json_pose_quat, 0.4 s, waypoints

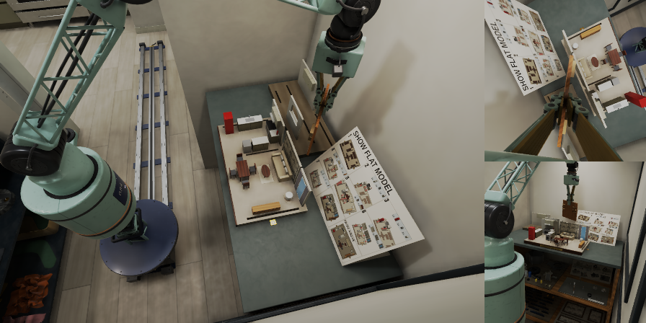R 969 -97 345, 5 -1 -100, -80 60 -5, 7. Base. Camera 540 -605 949, 14 52 -84, 96 -28 -1
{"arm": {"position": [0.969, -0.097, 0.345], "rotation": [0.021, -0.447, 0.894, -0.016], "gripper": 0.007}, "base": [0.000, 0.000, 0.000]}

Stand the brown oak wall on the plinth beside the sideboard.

{"arm": {"position": [0.848, -0.190, 0.346], "rotation": [0.007, -0.224, 0.975, -0.007], "gripper": 0.000}}
